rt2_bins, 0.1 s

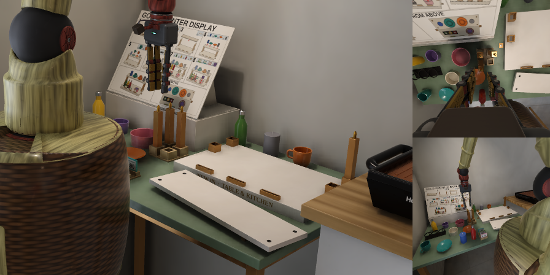R 580 46 186, 0 -1 -100, -31 -95 1, 30. Base. Camera -961 -854 635, 85 41 -32, 45 -89 5

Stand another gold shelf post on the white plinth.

0 127 128 119 128 128 128 197 128 128 128
